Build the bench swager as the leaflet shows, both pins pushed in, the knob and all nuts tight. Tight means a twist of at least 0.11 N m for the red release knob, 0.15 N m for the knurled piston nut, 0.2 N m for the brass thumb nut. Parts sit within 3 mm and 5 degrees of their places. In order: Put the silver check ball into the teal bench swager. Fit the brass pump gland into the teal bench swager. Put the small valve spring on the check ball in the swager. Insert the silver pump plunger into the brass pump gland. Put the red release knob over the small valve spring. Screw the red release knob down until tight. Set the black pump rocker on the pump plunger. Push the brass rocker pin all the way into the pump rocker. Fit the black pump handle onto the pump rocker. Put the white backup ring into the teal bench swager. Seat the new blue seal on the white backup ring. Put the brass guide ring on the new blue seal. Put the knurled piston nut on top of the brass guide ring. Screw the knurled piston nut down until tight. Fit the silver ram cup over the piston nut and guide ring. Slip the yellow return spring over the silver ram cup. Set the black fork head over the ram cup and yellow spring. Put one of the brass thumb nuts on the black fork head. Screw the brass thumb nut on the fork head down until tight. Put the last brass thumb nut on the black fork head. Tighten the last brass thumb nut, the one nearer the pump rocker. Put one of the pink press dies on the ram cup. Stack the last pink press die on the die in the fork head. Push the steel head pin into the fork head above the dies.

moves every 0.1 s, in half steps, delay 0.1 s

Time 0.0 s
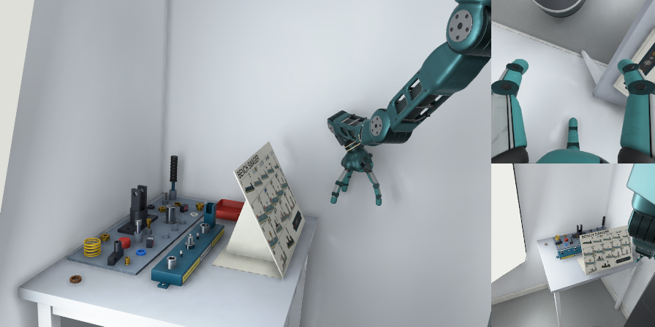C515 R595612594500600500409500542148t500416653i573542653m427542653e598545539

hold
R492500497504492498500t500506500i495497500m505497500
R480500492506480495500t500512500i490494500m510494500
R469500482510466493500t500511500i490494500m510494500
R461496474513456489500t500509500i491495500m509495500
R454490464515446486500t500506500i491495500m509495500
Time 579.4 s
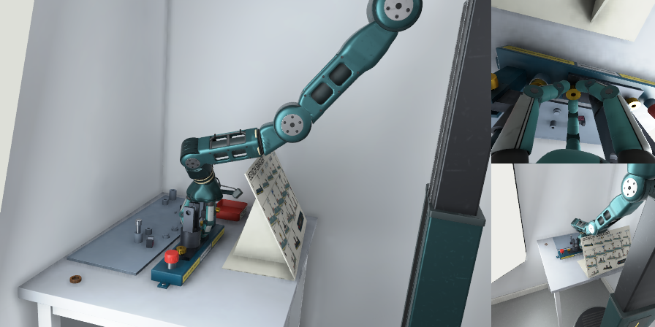C515 R477629541496600497450496413021t500485652i513507653m477513652e531544521

Rt500503499i494498497m505497498
Rt500511495i483491491m516491493
Rt500520489i472485481m528484484
Rt500525483i466481472m534480476
R498500501500502500500t500525484i467482473
R498498499500518500500t500524485i468483474m535480476
R496498499500534500500t500523485i469483474
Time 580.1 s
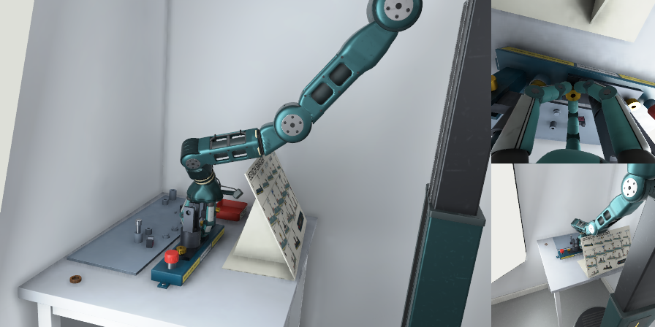C515 R478629541496600497449496414016t500488651i509505651m477513652e531544521

R496498499500544500500i470484475m535480477
R494498500500542500500t500521486i471485476
R495498503500528500500i472486477m536479476
R493498504500514500500t499520487i473486477
Rt499519488i472487477
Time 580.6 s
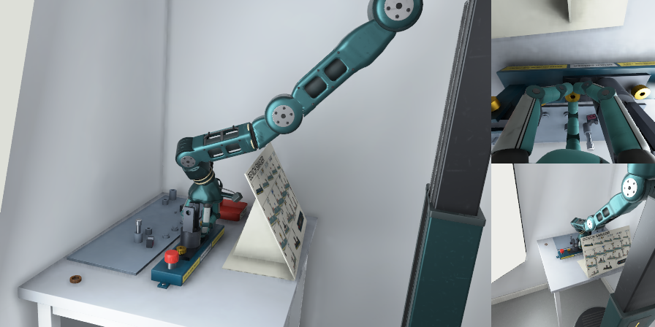C515 R478629540495600498427495432014t500491649i507504651m475514652e525540522

Rt499519488i472487477
Rt499516490i474489480m534480478
Rt499510495i480493487m528484485
Rt499504498i487498493m520488490
Rt499500500i491501496m516490493
R492498502500498500500t499499501i494502498m513492495
R493498504500484500500t499498501i495502498m510494496
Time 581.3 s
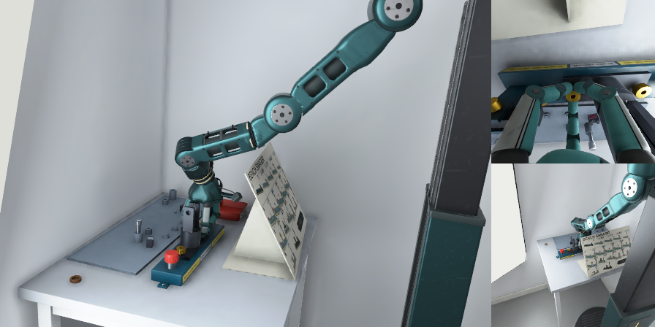C515 R478629540496600498426495433017t500489650i509505652m475514653e525539522

R495498503501468502500t499498501i496501499m508495497
R495500503502458501500i497501499m507496498
R495500503502458501500t500499500i497501499m505497498
R496500501502472501500t500499500i498500499
R498500501i497500499m504498499
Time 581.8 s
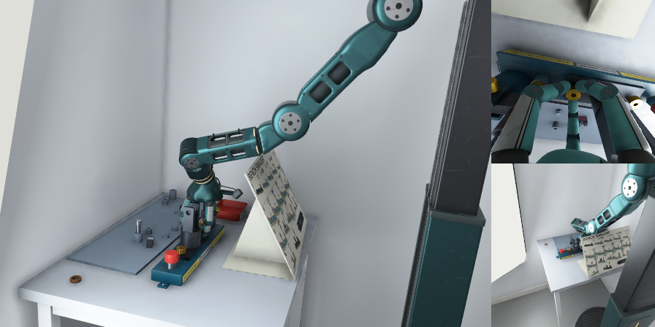C515 R477629541496600498449496414021t500486652i512507653m476514652e530543521

Ri497500499m503498499
Ri498500499
Rt500503499i495498498m506497498
Rt500511495i484492491m516490492
Rt500520489i473485481m528484484
Rt500525484i467482472m535480476
R498500501500504500500i468482473
R496498499498518501500i469483474
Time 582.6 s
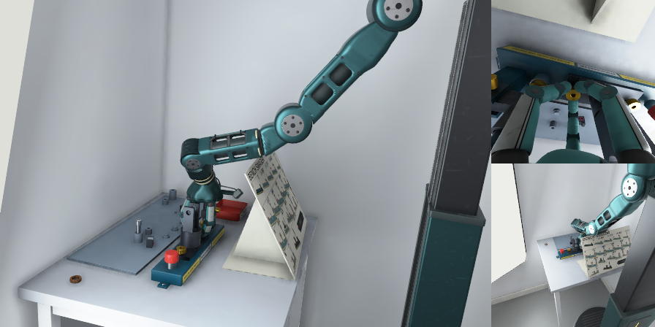C515 R478629541496600498451496413017t500488651i510506652m477513652e532544521

R496498499498534501500i469484475m535479476
R496498499498544501500i470484476m534480477
R494498500500542500500t500521487i471485477
R493498504500528500500i473486478m536479476
R493498504500514500500t499520488i473487478
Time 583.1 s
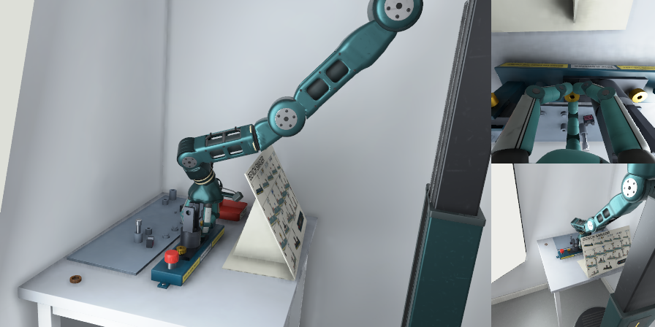C515 R478629540495600498430495429014t500491649i506504650m475514652e526540522

Rt499519488i473487478m537478476
Rt499518488i472487478
Rt499516490i474489481m534479478
Rt499510494i481494488m528483485
Rt499504498i488499494m520487491
Rt499501500i492502497m516490493
R493498504500500500500t499499500i495503498m513492495
R493498504500484500500t499499501i496502499m510493497
